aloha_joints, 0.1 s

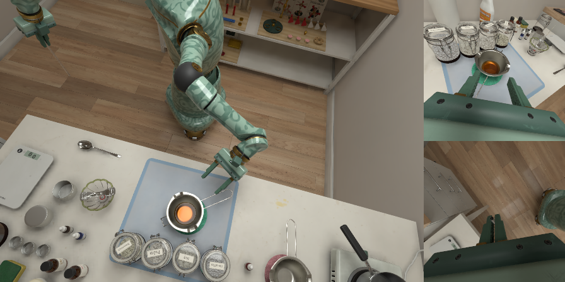R joints 138 -7 -107 39 -112 121 70, 676 -27 234, 16 -15 -98, -92 -37 -9, 5. L joints 148 44 93 83 73 112 -157, 365 757 150, 82 15 -56, 18 -98 1, 60. Torso joints 123. Base. Camera 529 909 913, -29 -34 -89, -86 50 9
[2.589, 0.775, 1.617, 1.453, 1.271, 1.952, -2.733, 0.55, 2.405, -0.121, -1.867, 0.686, -1.958, 2.116, 1.217, 0.04, 0.123, 0.000, 0.000, 0.000]

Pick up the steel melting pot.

[2.600, 0.944, 1.662, 1.152, 1.155, 2.010, -2.747, 0.55, 2.405, -0.121, -1.867, 0.685, -1.958, 2.117, 1.216, 0.00, 0.123, 0.000, 0.000, 0.000]
